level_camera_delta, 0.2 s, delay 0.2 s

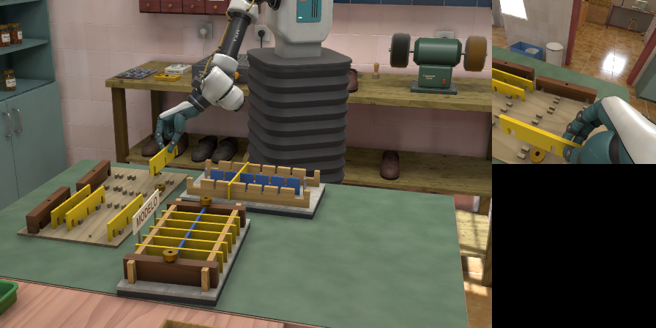R -212 525 1598, -13 90 -42, -97 -2 26, 0, tips 15 41 124, 24 56 125, 6 56 125, -10 38 59, -21 39 54. Base. Camera 640, 0 34 94, 100 0 0

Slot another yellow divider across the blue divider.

R595486485500501502499t503525489i497489495m499488493r500500499l500500500 B500500500
